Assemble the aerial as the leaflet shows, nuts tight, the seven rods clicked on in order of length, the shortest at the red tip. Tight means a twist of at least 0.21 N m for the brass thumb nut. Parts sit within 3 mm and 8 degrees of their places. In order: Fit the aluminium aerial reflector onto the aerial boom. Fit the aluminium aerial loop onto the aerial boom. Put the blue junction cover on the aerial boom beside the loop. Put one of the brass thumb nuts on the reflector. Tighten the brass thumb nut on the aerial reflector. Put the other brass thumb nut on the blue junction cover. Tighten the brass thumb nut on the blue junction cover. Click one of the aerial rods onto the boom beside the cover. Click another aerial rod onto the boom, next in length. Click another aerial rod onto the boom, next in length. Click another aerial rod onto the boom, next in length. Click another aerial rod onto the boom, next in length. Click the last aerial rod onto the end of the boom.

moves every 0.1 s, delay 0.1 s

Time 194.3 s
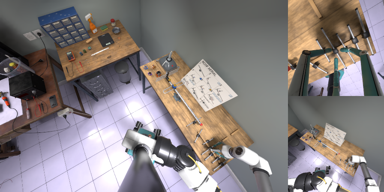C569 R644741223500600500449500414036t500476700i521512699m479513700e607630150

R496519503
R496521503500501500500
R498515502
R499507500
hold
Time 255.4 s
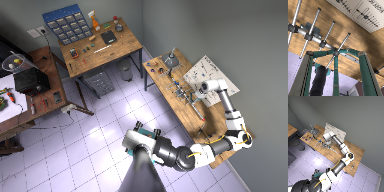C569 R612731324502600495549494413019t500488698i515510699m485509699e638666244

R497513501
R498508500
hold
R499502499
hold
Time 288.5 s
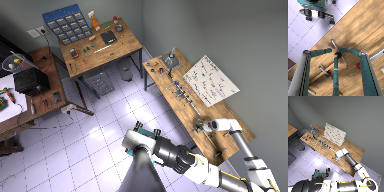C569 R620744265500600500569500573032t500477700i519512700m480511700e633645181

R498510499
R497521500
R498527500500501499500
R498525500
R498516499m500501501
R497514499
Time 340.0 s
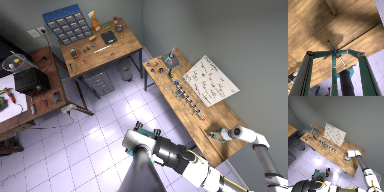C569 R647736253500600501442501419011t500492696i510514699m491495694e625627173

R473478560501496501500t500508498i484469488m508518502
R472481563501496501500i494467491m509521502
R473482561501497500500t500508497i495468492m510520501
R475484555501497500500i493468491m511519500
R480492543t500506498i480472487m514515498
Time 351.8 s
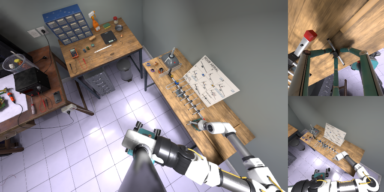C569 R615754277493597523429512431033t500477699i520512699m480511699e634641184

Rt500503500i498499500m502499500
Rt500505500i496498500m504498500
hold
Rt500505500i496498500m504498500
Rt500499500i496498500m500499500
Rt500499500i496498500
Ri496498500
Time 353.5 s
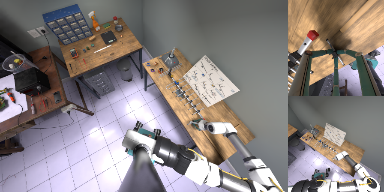C569 R615750277495597522428512432016t500483699i508505698m485509699e633638182

R517480489481528502500t500518494m523484490
R521485487478533504500t500519494i478487489m525483489
R523487486478536507500t500522492i475485487m528481487
R524488486479537509500t500523491i474485486m529480485
R524489487480536511500m529480486
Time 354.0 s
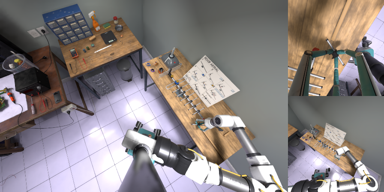C569 R623741270494600498406493467016t500483698i507505698m485509699e635644186

R524490489481536512500t500522492
R524490491483537514500
R524490494485537515500
R523490497487537517500
R522491499489537517500
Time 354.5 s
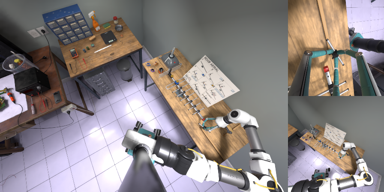C569 R633736264467593482408472527016t500484698i507505698m485509699e638652192

R521492502491538518500
R520492503493538518500
R519492506495538518500
R518492508497538518500
R516492510498539518500
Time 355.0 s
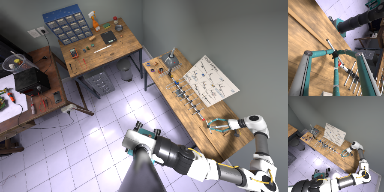C569 R640732267435576499449458575016t500484698i507505698m485509699e638657194

R515492512500539518500
R514494513502540518500
R513497514503540517500i475485487m529479485
R512504514504540516500
R510512513505539515500
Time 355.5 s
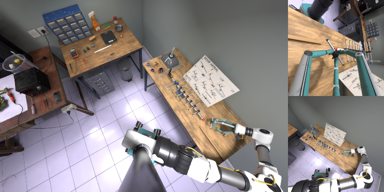C569 R647728276428556542514453587016t500484698i507505698m485509699e636650189

R508527510505533513500
R506538507505525509500
R502543505503515505500
R499539503
R498527501
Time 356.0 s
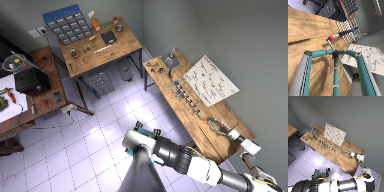C569 R653740282446541574558455568016t500484698i507505698m485509699e636649187

R498517499
R498507499
R498503499
hold
hold
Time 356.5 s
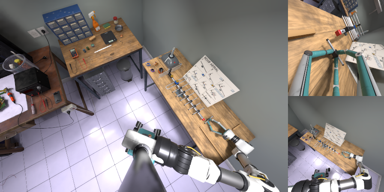C569 R653748283447540575559454566016t500484698i507505698m485509699e636655189

Ri476485488m529478485
hold
hold
R498504500
R498508500
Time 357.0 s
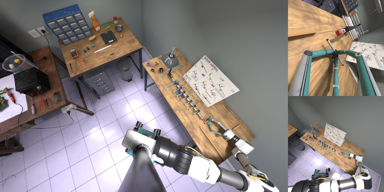C569 R653748283447540575559454566016t500483698i507505698m485509699e636655189

R498508500
hold
hold
hold
R502498498
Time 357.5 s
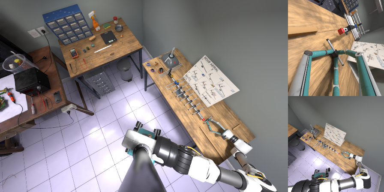C569 R653751283447540575559454566016t500483698i507505698m485509699e636658189

R506498497
R509498496
R509499496
R505499497
hold
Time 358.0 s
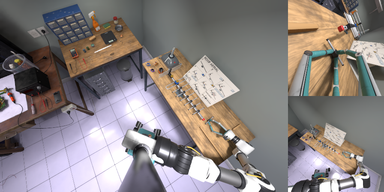C569 R656751281447541575559454566016t500483698i507505698m485509699e636659190

Ri477485488m530479484
hold
hold
Rt500511497i488492495m516489494
Rt500501500i499500500m500500501
Rt500499500i501501500m499500500
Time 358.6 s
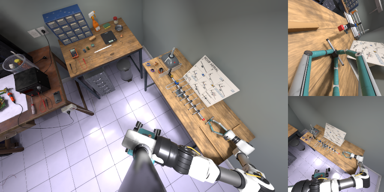C569 R656751281447540575559454566016t500483698i507505698m485509699e636660190

Rt500499500m499501500
Rt500498499i501500499m499500499
Rt500498499i502501499m498501499
Rt500494500i509505500m496502499
Rt500494501i511506501m496503500
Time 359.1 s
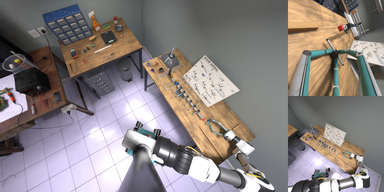C569 R656751281447540575559454566022t500480698i509506698m482510699e636660190

Ri509504502m498501501
Rt500500501
R502495494t500500501i500499500m502499500
R509490485t500510498i487493496m513493496
R513484480t500518494i477487491m524487491
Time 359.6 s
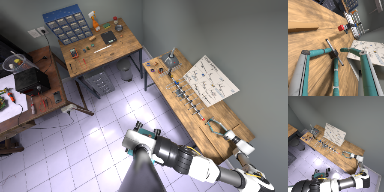C569 R657751281447540575559454566036t500475699i520512699m479512700e636660190

R510478483t500499500i504503501m497502501
R505474491499497497500t500491503
R501473498496491493500i515509505
R498476505493482486500
R495481511489472479500
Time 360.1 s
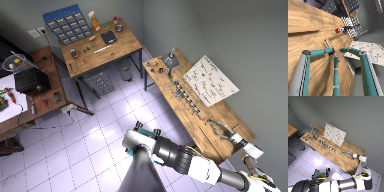C569 R661742275446543572555454569034t500476699i520512699m480511699e636653189

R494485513486466473500
R493488514484464468500
R492489513483465464500
R489489513483466460500
R488489513485467458500
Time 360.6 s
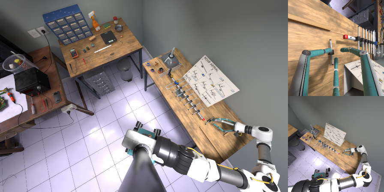C569 R658738278445577532497460591036t500476700i521512699m479512700e637655192

R488491512487470458500
R490496510490476462500
R492505507494483472500
R495512504497490482500
R497513501
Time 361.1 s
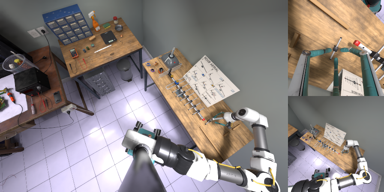C569 R657738281493600501445495583036t500476700i521512699m479512700e638655195

R498510499
R499505499
R499502499
hold
hold
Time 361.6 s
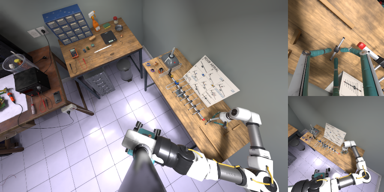C569 R657742282500600500442500581036t500476700i521512699m479512700e638656195

hold
R497511499
R496522499
R496524499
R498517499
R498508500
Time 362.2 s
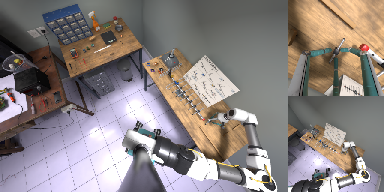C569 R656748281500600500442500581036t500476700i521512699m479512700e638658196

R498503500
hold
hold
hold
Rt500505500i496498500m504497500
hold
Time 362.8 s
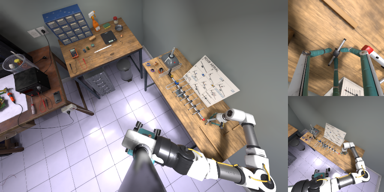C569 R656751282500600500442500581035t500476700i521512699m479512700e638659196

Rt500505500i496498500m504497500
Rt500505500i496497500m505498500
Rt500505500i496497500m505498500
Rt500505500i500500499m501500500
Rt500504499i494497498m507497498
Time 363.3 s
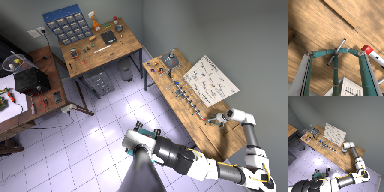C569 R656751282500600500442500581023t500484700i517509700m484509700e638659196

Rt500513495i481490493m519490492
Rt500521491i470483487m529483486
Rt500523490i468482485m532481484
Ri468482485
hold
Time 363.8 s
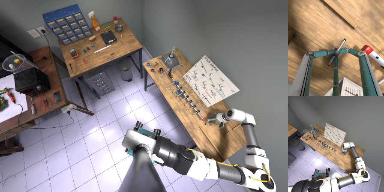C569 R656751282500600500442500581019t500487698i516509699m486509699e638659196

Rt500521492m531482485
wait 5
R498490500
R498474500
R495457501
R490446501500501500500
R478448504501503500500
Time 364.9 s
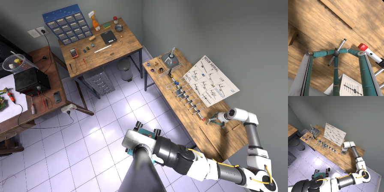C569 R656744282500600500442500581019t500487698i516509699m486509699e638656195

R464457509502505501500
R453469512502506502500
R449479514502507502500t500520492i467483485m532482485
R455490512502506502500
R466501509502505502500
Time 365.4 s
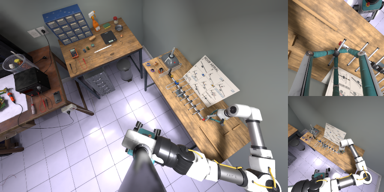C569 R641727286499600503448497585019t500487698i515509699m486509699e638654195

R480507504
R490509501
R496507501
R498504500
Rm532483485
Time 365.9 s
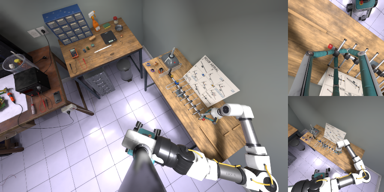C569 R632729289497600505452495587019t500487698i515509699m485508699e639656196

hold
hold
R499505500500499499500
R499510500501498499500
R498512500
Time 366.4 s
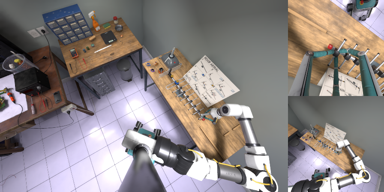C569 R632731289498600505451495587019t500488698i515509699m485509699e639657196

R498510500
R498508500500499499500m533484485
R499508500
hold
R499503499500500500500
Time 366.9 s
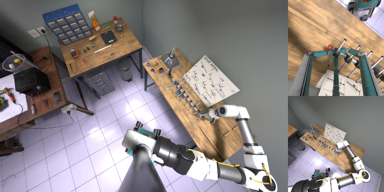C569 R632735289498600505449495586019t500488698i515510699m486509699e639657197

hold
Rt500519493i468483485
hold
R498504500
R498507499
R498511499
R499511499
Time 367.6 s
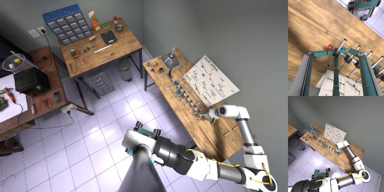C569 R632735289498600506449494586019t500488698i515509699m486509699e639657197

R499509499t500521491i470482486m531481485
R499503499
R499497499
R499496499
hold
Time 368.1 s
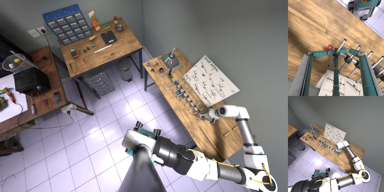C569 R633735289498600506449494586018t500488697i515509698m486509699e639657196

hold
Rt500516495i476486491m524486490
Rt500505498i492495497m508495497
R498497499t500499500i501500500m499500500
Rt500499500i501500500m499500500
Rt500498500i501500500m499500500
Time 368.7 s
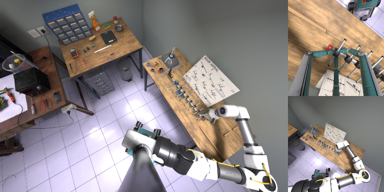C569 R632735289498600505449495586022t500486698i517511699m484510700e639657196

Rt500498500i502500500m499500500
Rt500494500i505502499m495502499
Rt500487501i511506499m489506499
Rt500487501i511506500m489506499
Rt500491502i505503501m494503501
R499496500t500496501i500500501m499500501
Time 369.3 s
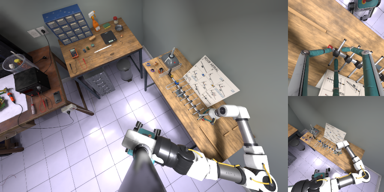C569 R632735289498600505449495586047t500473698i527516699m474516699e639657196

R499483500
R498466499t500499500i499499500
R493451496499500500500
R488445492498500499500
R482445487497500499500
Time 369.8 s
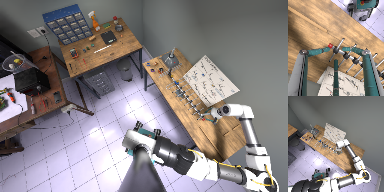C569 R631725288498600505449495586050t500469699i527516699m473516700e639656196

R478450484497500499500
R479459485497500499500
R483470488497500499500
R489480492
R493488495
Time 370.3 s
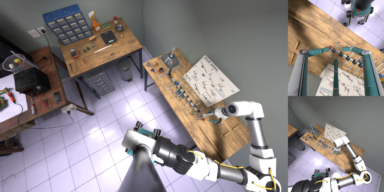C569 R624705282500600501449499586050t500469700i527516699m473516700e639654197

R495493497
hold
hold
hold
hold
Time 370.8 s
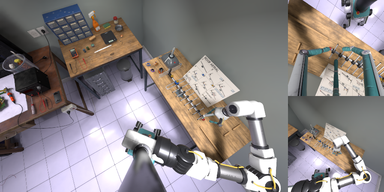C569 R622702281500600500449500586050t500469700i527516699m473516700e639654197

hold
R498498500
hold
hold
hold
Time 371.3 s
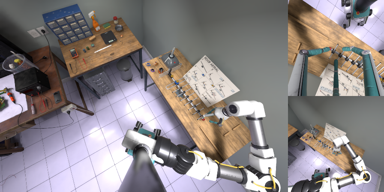C569 R622702281500600500449500586050t500469699i527516699m473516700e639654198

done
